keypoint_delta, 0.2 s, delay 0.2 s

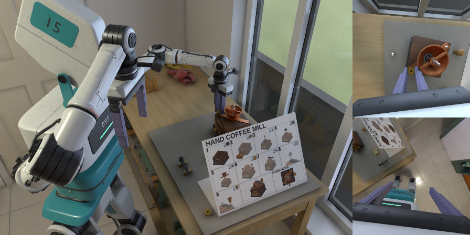R -142 517 659, 0 100 0, -28 0 -96, 128. L 178 875 1224, 1 100 -1, 58 -1 -82, 22. Base. Camera 1001, -3 60 80, 100 4 0

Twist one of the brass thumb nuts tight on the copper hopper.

R500500500 L500500500464500500533500499 B500500500
